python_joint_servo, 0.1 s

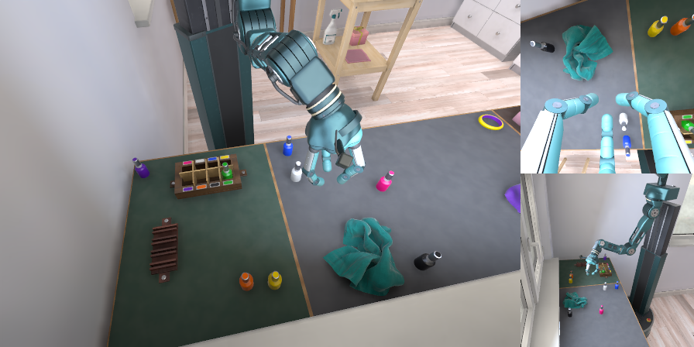R joints 24 15 97 34 -72 134, 537 -122 207, 21 2 -98, -91 -37 -20, 32, tips 0 -24 152, 21 12 152, -21 12 152. Torso joints 819. Base. Camera 689 -418 622, -47 36 -80, 61 79 -1
arm.servo_j([0.416, 0.260, 1.697, 0.592, -1.265, 2.344])
arm.gripper.move(0.032)
arm.move_thumb(0.000, -0.024, 0.152)
arm.move_index(0.021, 0.012, 0.152)
arm.move_middle(-0.021, 0.012, 0.152)
torso.move(0.819)
base.move(0.000, 0.000, 0.000)

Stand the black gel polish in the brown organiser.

arm.servo_j([0.321, 0.343, 1.616, 0.530, -1.161, 2.444])
